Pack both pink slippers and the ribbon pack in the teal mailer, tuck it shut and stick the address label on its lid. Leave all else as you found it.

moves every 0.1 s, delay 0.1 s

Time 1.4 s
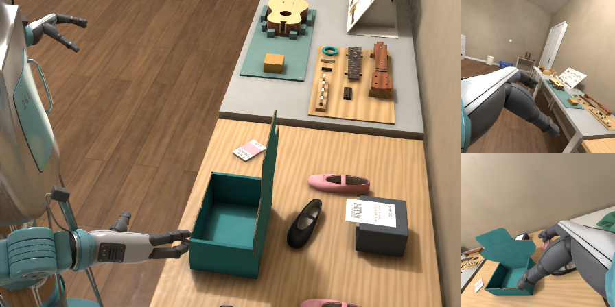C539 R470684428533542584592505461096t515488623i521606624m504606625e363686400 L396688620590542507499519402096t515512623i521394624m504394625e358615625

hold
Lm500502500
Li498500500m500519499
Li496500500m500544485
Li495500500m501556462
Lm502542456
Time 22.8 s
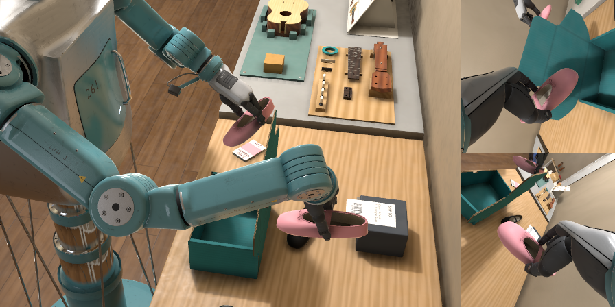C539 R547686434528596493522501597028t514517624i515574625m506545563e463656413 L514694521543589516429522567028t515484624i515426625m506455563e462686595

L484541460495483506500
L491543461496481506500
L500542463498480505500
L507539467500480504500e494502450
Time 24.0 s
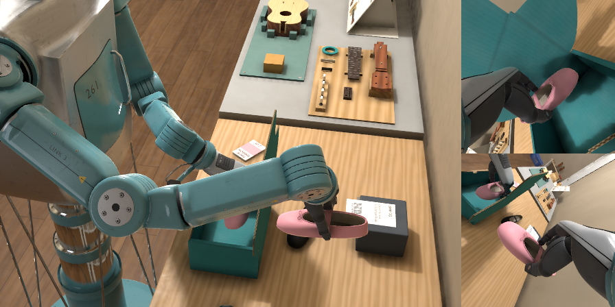C539 R547686434528596493522501597028t514517624i515574625m506545563e463656413 L509725493520595525404515522028t515484624i515426625m506455563e451695555

L502528499
L502532499e500501501
L502534498e507498503
L502532498e509497501
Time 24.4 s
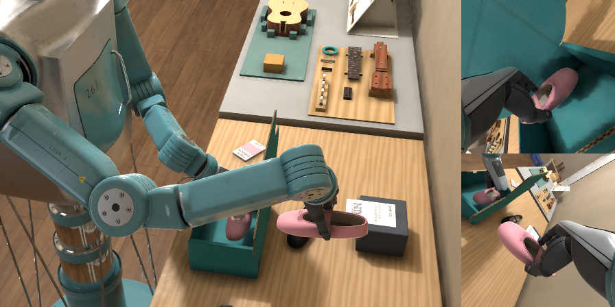C539 R547686434528596493522501597028t514517624i515574625m506545563e463656413 L510736493520595525404515522028t516484625i515426625m506455563e450696555

L503526499
L503520499
L503515499
L503512499t501487498i502512498e506497499
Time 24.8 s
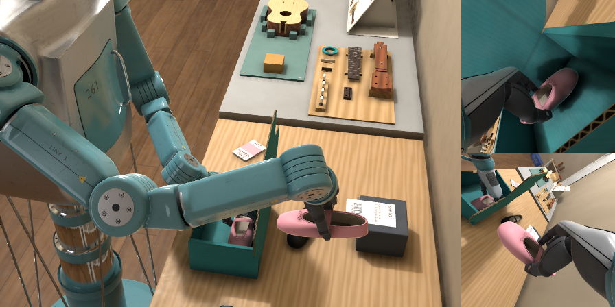C539 R547686434528596493522501597028t514517624i515574625m506545563e463656413 L511748493520595525404515522028t516484625i515426625m506455563e452695554

L503507500t500496500i500504500
Lt500501500i500499500
Lt500501500i500499500
Lt500502500i500498500
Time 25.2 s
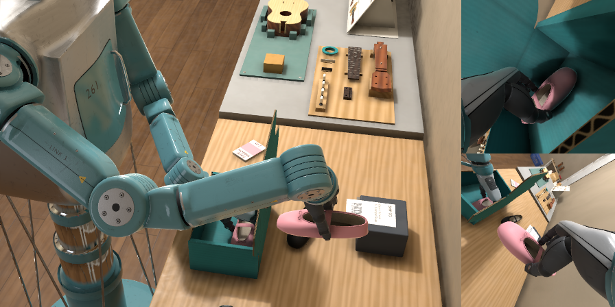C539 R547686434528596493522501597028t514517624i515574625m506545563e463656413 L512751492520595525404515522030t515485625i515425626m506455563e454694554

Lt500502500i500498500
Lt500503500i500498500
Lt500501500i500498500m500501502
Lt500499500m500501506
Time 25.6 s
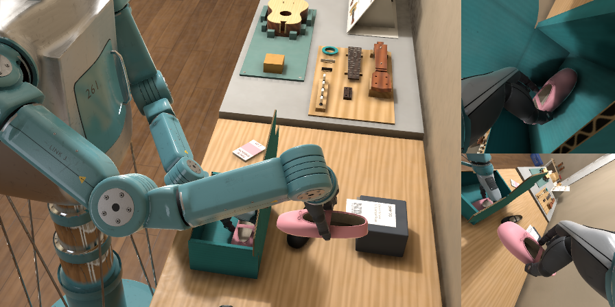C539 R547686434528596493522501597028t514517624i515574625m506545563e463656413 L512751492520595525404515522034t515488625i515422626m506455563e454694554

Rt502517497 Lm500502507
Lt500498500m500501507
Lm500500506
hold
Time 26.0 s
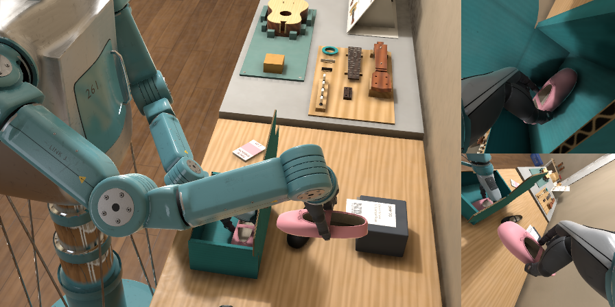C539 R547686434528596493522501597028t515517624i515575625m506545563e463656413 L512751492520595525404515522032t515486625i515421626m506457571e454694554

hold
R491493502501504499500 L499488500
R480485503502509497500 L497475500
R467477505502514495500 L495462501
